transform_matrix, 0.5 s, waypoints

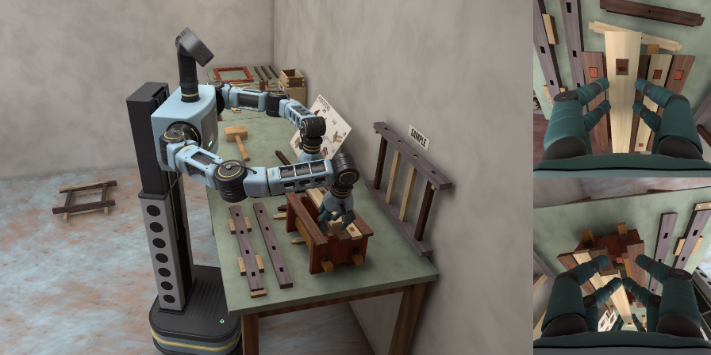R 583 -324 235, -6 21 -98, -96 -29 0, 35, tips 18 -25 131, 19 25 131, -19 8 131, -19 -8 131. L 493 -85 214, -1 1 -100, 88 47 -1, 29, tips 18 22 130, 19 -23 131, -19 -23 131, -19 22 130. Base. Camera 540 -1330 1010, -13 84 -53, 99 16 0
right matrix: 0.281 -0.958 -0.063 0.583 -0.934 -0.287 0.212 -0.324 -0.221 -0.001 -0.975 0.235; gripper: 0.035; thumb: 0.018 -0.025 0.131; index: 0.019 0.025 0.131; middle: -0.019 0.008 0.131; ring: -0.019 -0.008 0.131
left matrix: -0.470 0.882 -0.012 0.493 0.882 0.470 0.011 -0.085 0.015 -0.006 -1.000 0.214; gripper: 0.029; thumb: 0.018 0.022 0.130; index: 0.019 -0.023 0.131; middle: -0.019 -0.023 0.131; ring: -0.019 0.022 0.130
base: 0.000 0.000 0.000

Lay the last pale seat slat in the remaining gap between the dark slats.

right matrix: 0.281 -0.958 -0.063 0.583 -0.934 -0.288 0.212 -0.324 -0.221 0.000 -0.975 0.235; gripper: 0.034; index: 0.019 0.026 0.131; middle: -0.019 0.009 0.131; ring: -0.019 -0.008 0.132
left matrix: -0.455 0.891 -0.003 0.494 0.891 0.455 -0.004 -0.118 -0.002 -0.004 -1.000 0.178; gripper: 0.014; thumb: 0.018 -0.003 0.118; index: 0.019 0.019 0.105; middle: -0.019 0.019 0.105; ring: -0.019 -0.018 0.107
